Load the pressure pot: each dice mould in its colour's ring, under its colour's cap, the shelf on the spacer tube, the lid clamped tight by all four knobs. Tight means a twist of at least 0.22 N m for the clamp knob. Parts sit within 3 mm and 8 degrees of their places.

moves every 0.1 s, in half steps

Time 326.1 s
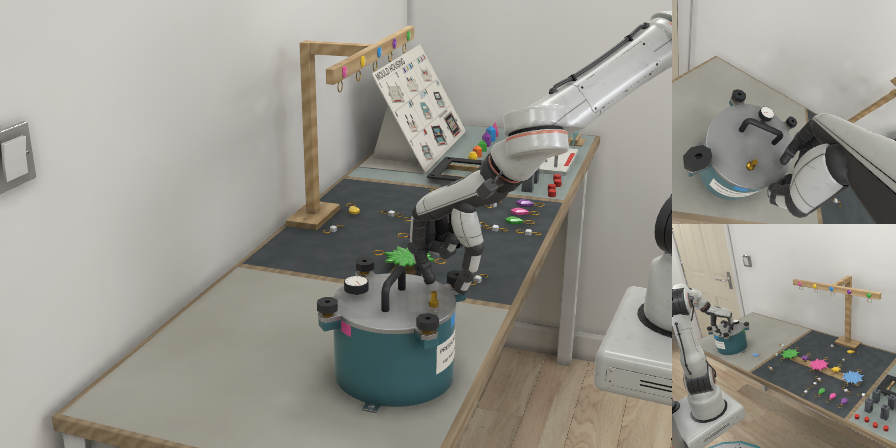C521 R545654581501600500421500561020t523537676i522596678m509562605r486557593l470556584e657560618

R553498498t500501500
R536498536t498499500
R508500542i499500500
R494500531i499495499
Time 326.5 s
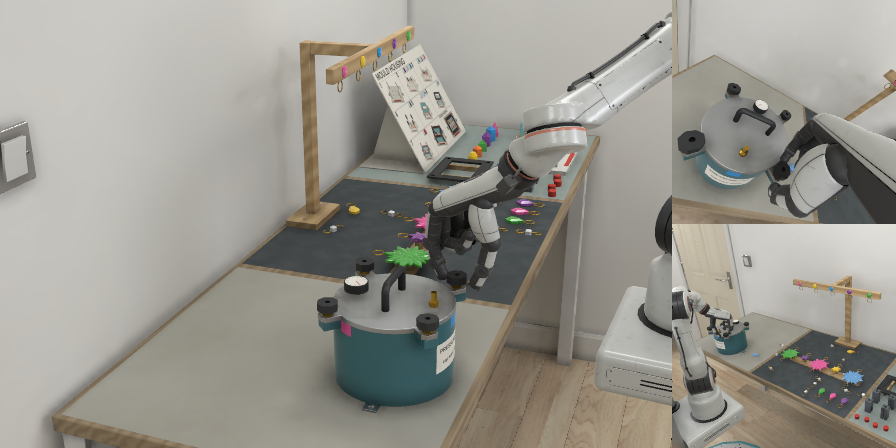C521 R550654585499600500420500561022t522537676i522600678m509562605r486557593l470556584e664561622

R491500516i499495500
hold
Ri500499500
hold
Rt500502501i500496500
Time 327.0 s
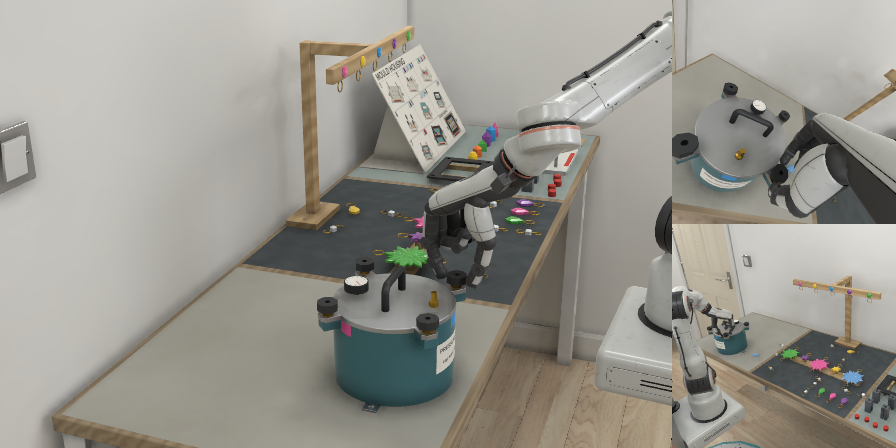C521 R549654587500600500421500561020t521537676i522596678m509562605r486557593l470556584e664561621

Rt500507500
Rt500504500i500495500
Rt500501500i500494500
Rt500506498i501493498m500500499
Rt501519495i502482495m500500496r500501497l500500497
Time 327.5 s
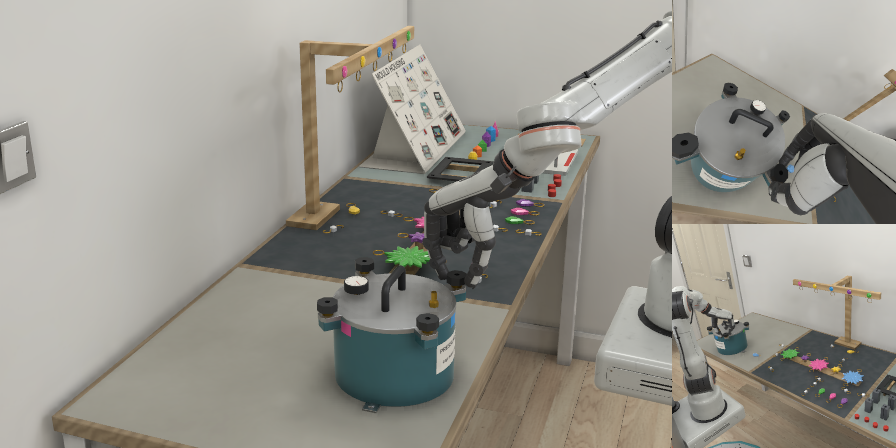C521 R549654587500600500421500561015t522540677i522591678m509562605r486557593l470556584e664561621

Rt502530491i504473490m500499495r500500496
Rt503531490i505471489m500500495r500500496l501501496
Rt503532490i505470489m500500495r500500496l501501496
Rm500500496r500500496
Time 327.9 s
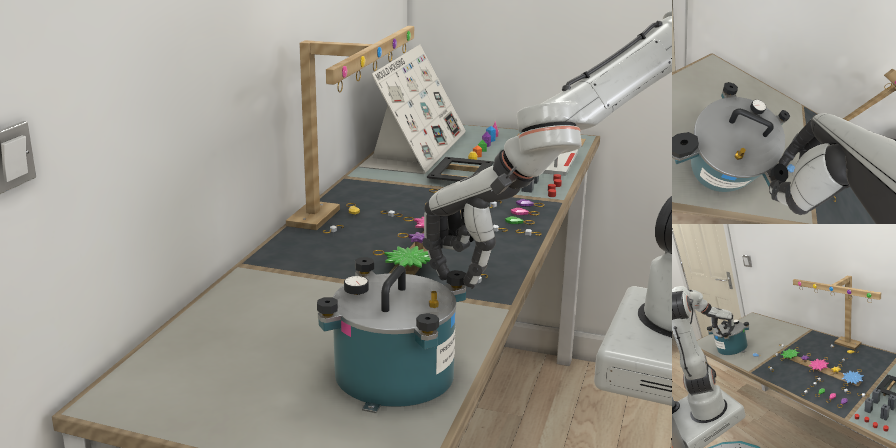C521 R549654587500600500421500561013t521542676i521590678m509562599r486557588l470557579e664561621

Rm500500496r500501496l500501497
Rm500500496r500501496l500501497
R500498500500508500500
R500498500500538500500t503530490i505472490m500500496r499501496l500501497
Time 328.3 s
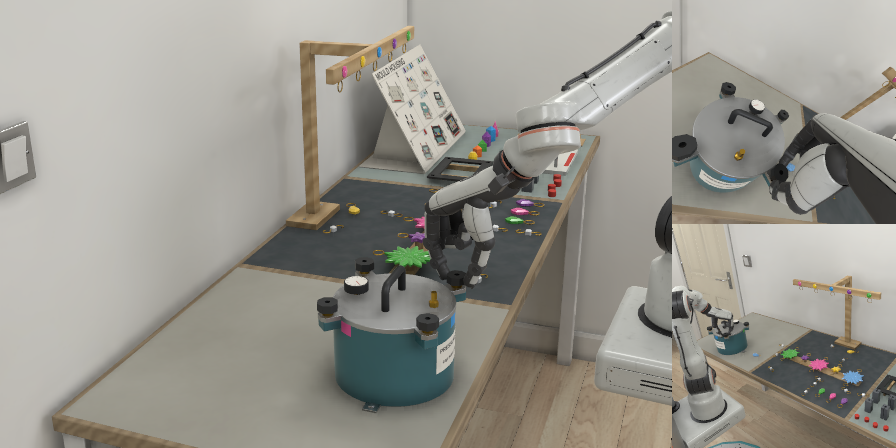C521 R549654587500600500424500566013t521542676i521590678m509562594r486558584l470558576e663560621

R500498500500568500500m500500496r499501496l500501497
R500498500500584500500
R502498502500586498500t508529491m500501497r500502498l500501498
R502498502500586498500t510528491i503474491m500502498
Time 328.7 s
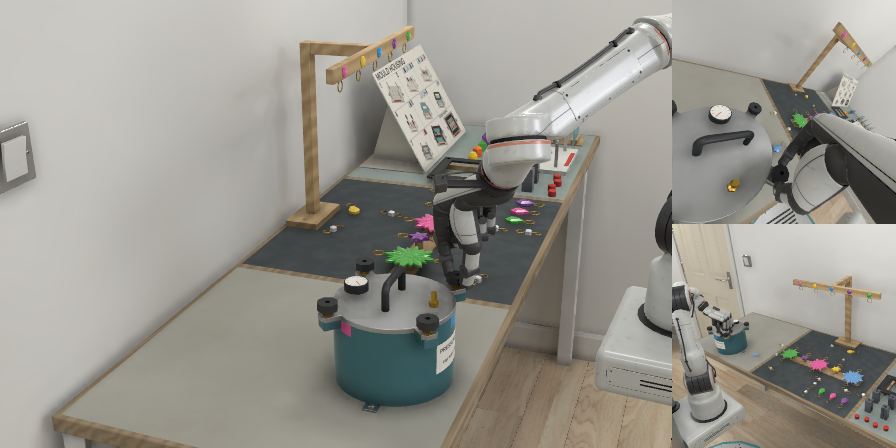C521 R548654587499600499468500595012t515543676i523589678m509562590r486559580l469559573e648561612

R502498502500588498500t513527491i503475491r500502499
R502498500500586498500t514527492i502477492
R502498500498586498500t516526492i502478492
R502498500498586498500t517525493
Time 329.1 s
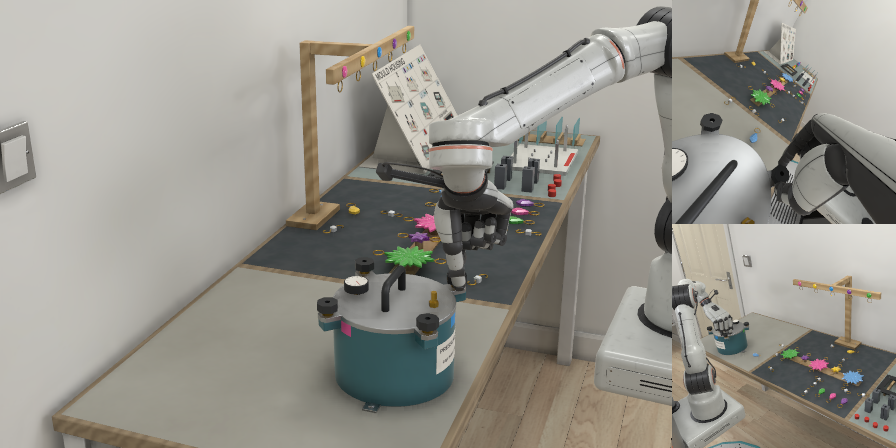C521 R548654588499600500538500592011t512543675i523588677m509564589r486561580l469560572e631565603

R502498500498578498500t518525493i502479493
R502498498498548498500t520524493
R502498498498520498500t521524493i502480493
Rt522523494i501481494
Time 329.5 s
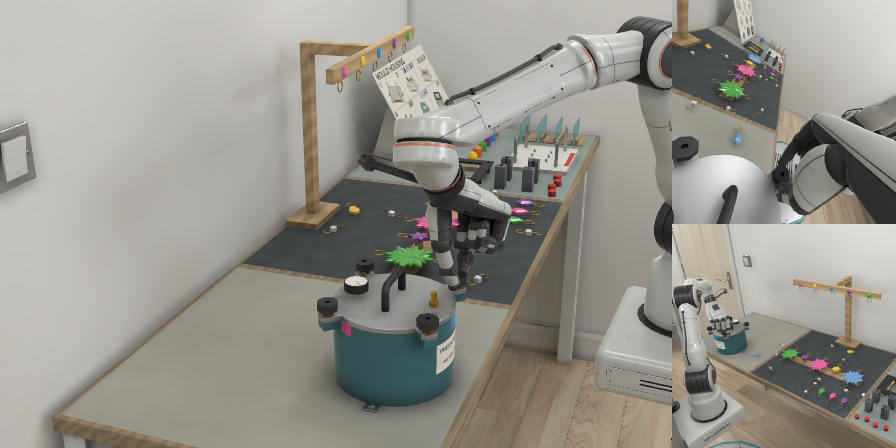C521 R548654588500600501562499578011t511544675i523588678m509564589r486561580l469560572e623569601

Rt523523494
Rt515516496i501487496
Rt505505499i500496499
Rt500499500i500501500
Rt500498500
Rt501498500i500501500
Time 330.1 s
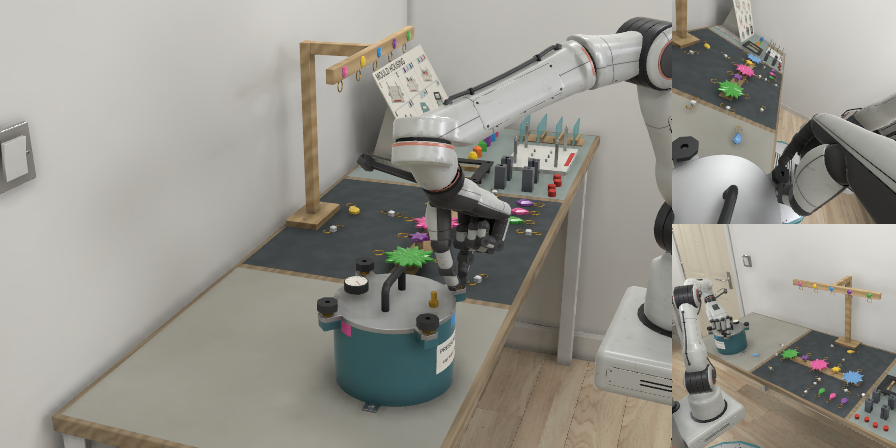C521 R548654587500600501563499578014t510542675i524591678m509564589r486561580l469560572e623569601

Rt501498500i500501500
Rt503493500i500505499m500499503r500499502l500499502
Rt506488501i498513499m500498509r500499505l501497504
Rt508484501i498520499m500497511r500498505l501497508
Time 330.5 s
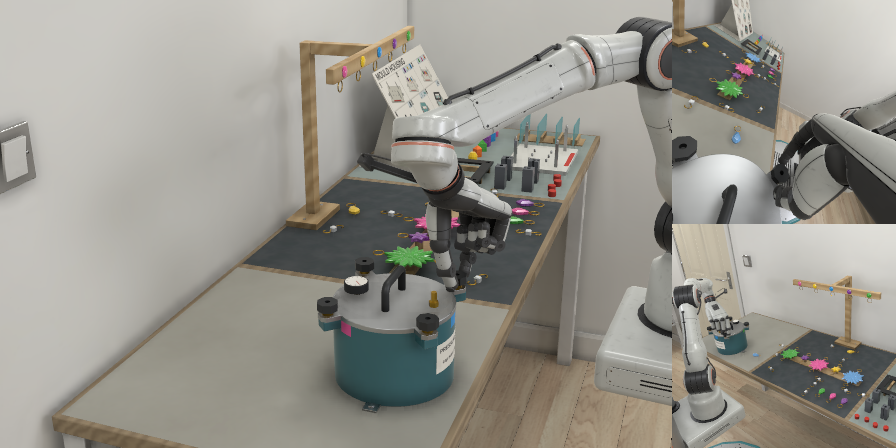C521 R548654587500600500564500577020t512538675i524594678m509563591r486560581l469559573e623569601

Rt507485501i499516500m500498510r500498509l501498505
Ri499508501m500500507
Rm499501505r499500505l500500502
Rt501499500r500500503l500500502
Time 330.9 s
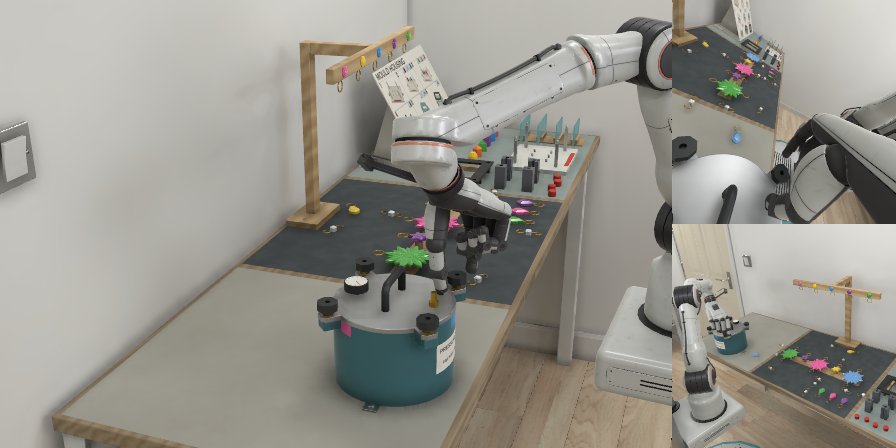C521 R548654587500600500564500577045t520521676i521613678m509562604r486558590l469556580e623569601

Rt501500500r500500503l500500502
Rm500500501l501500502
Rl501500502
R502492500r500500501l501500502
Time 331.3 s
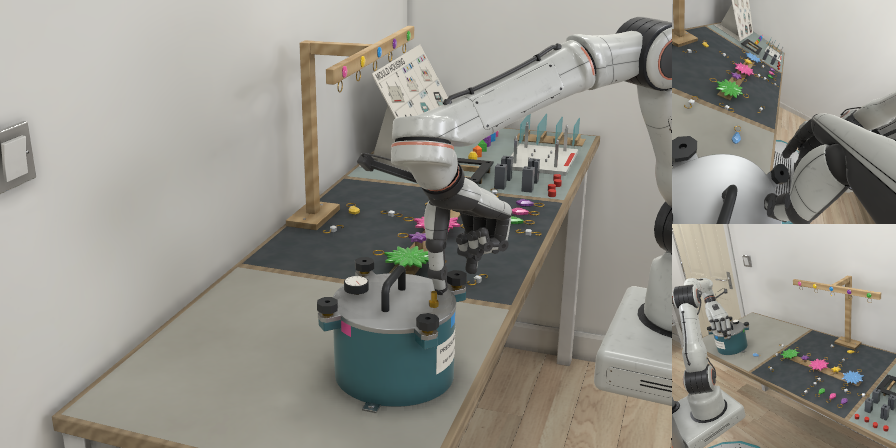C521 R549654587500600500564500577045t521521676i521612678m508562605r486558593l470556583e623569601

R502470500
R506444499500496500500l500499502
R524428494500486500500
R542420486500476500500
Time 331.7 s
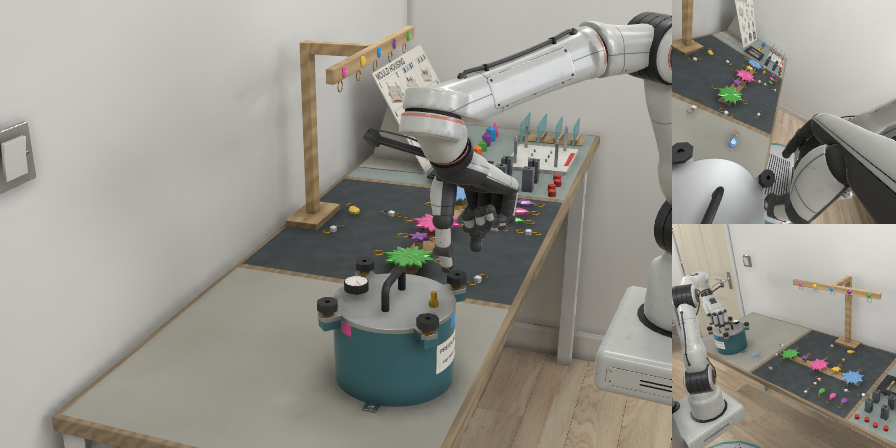C521 R551641586500600500558500582045t521521676i521612678m509562605r486557594l469555585e627567602

R560420477500468500500l501500500
R566426474500462498500
R557444479500466498500
R540464485500476498500
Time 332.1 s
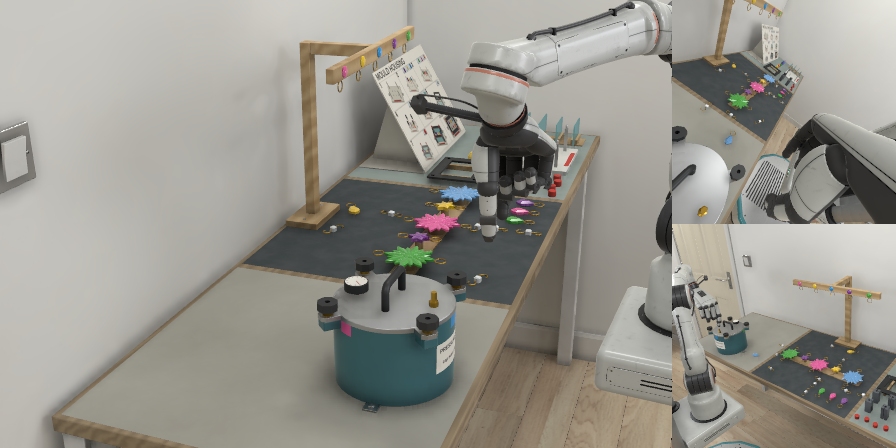C521 R563628581500600499538501593045t521521676i521612678m509562605r486557594l470555585e641562607

R520484494
hold
R502500502500500500500
hold
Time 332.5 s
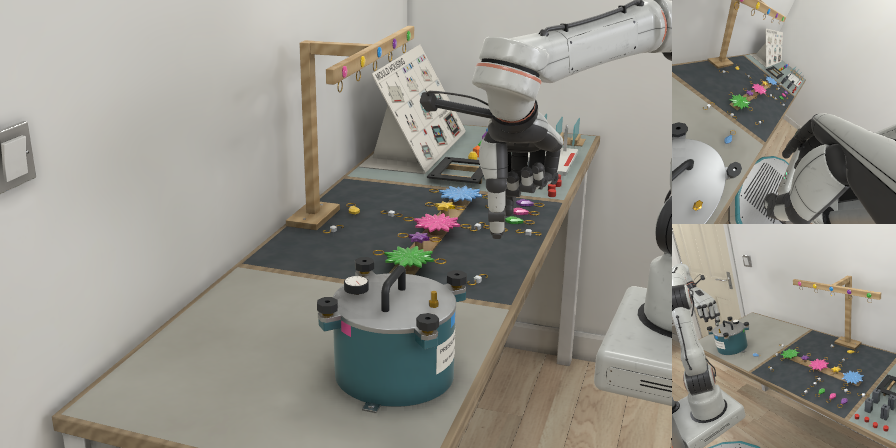C521 R565626580500600500533500594045t521521676i521612678m509562605r486557594l470555585e643562607

R502498502
hold
hold
hold
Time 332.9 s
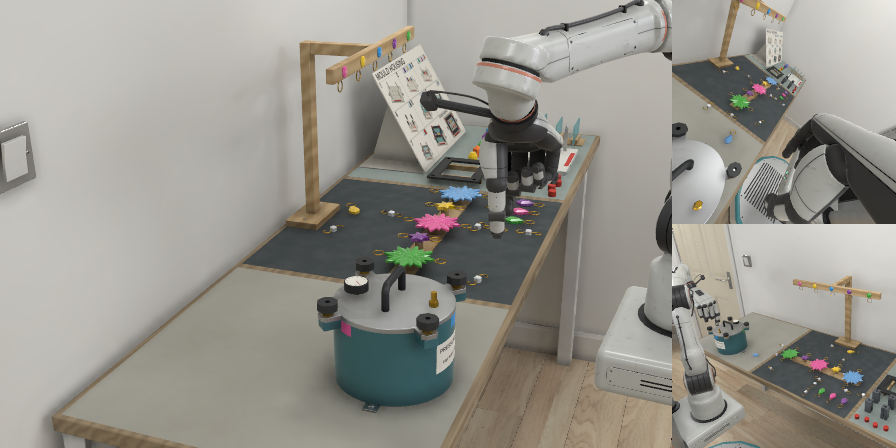C521 R565626580500600500533500594045t521521676i521612678m509562605r486557594l470555585e643562608

hold
hold
hold
hold
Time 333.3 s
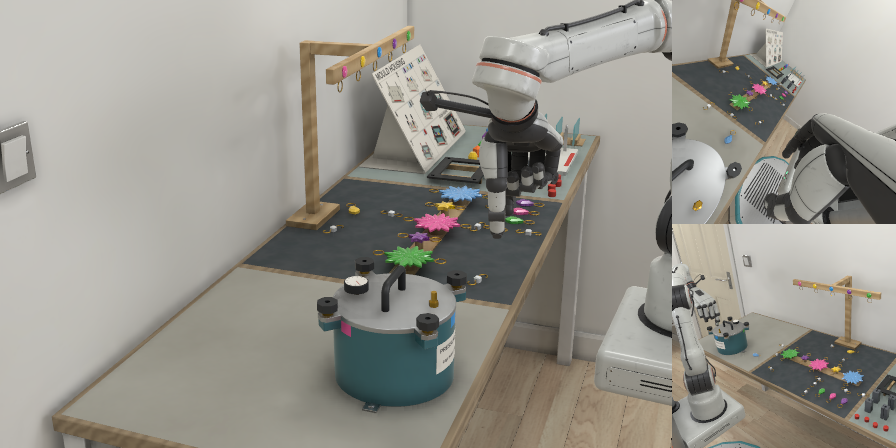C521 R565626580500600500533500594045t521521676i521612678m509562605r486557594l470555585e643562608

done
